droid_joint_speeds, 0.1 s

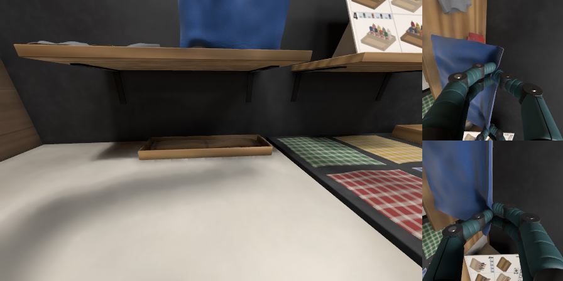R joints 144 73 -99 105 79 -64 66, 565 -174 525, 87 4 -50, 50 1 87, 0, tips 0 -8 145, 12 6 146, -12 4 146. L joints 127 38 -67 88 61 -94 -103, 562 -15 523, 87 3 -50, 50 3 87, 0, tips 0 8 145, 12 -3 147, -12 -4 147. Torso joints 478. Base. Head -5 22. Camera 201 -8 249, 92 -8 -38, -9 -100 0

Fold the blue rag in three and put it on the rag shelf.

[-0.10, -0.04, -0.03, 0.03, -0.20, 0.08, 0.15, 1.00, 0.000, 0.000, 0.000, 0.000, 0.000, 0.000, 0.000, 0.000, 0.000, -0.09, 0.00, -0.05, 0.03, -0.13, 0.12, 0.03, 1.00, 0.000, 0.000, 0.000, 0.000, 0.000, 0.000, 0.000, 0.000, 0.000, -0.002, 0.000, 0.000, 0.00, 0.00, 0.00]
